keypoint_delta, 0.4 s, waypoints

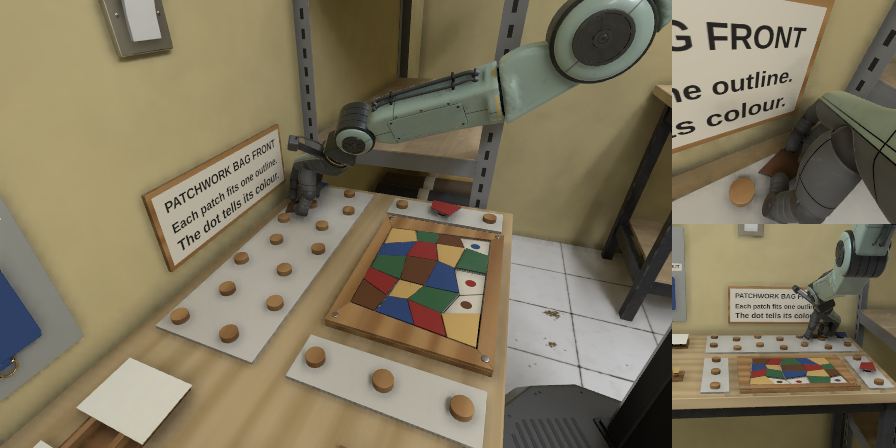R -109 390 709, -38 92 -9, -26 -2 96, 19, tips 22 29 129, 23 83 130, 8 52 86, -13 49 76. Base. Camera 384, -2 53 85, 100 4 0

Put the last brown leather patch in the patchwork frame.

R500479500496500514504500486t500508498i501492498m500500493r500501495 B500500500
